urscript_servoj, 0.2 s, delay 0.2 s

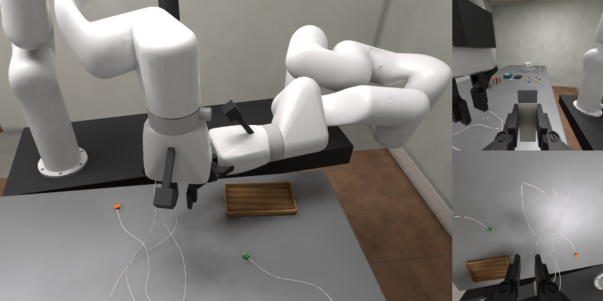R joints 96 10 -64 114 10 63 47, 455 -48 952, -2 0 -100, -33 -94 1, 21. L joints -64 101 87 159 34 -13 -132, 359 -20 943, 9 -100 0, -100 -9 0, 24. Camera 931 -78 1420, -76 17 -62, 22 98 0
servoj([1.6710, 0.1717, -1.1104, 1.9820, 0.1818, 1.1080, 0.8175]) # right
rq_move(194) # right
servoj([-1.1187, 1.7595, 1.5149, 2.7789, 0.5999, -0.2322, -2.3026]) # left
rq_move(186) # left

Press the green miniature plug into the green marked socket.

servoj([1.4956, 0.3938, -0.9501, 1.8407, 0.3602, 1.1057, 0.4177]) # right
servoj([-1.1199, 1.7601, 1.5146, 2.7796, 0.5997, -0.2325, -2.3029]) # left
rq_move(254) # left
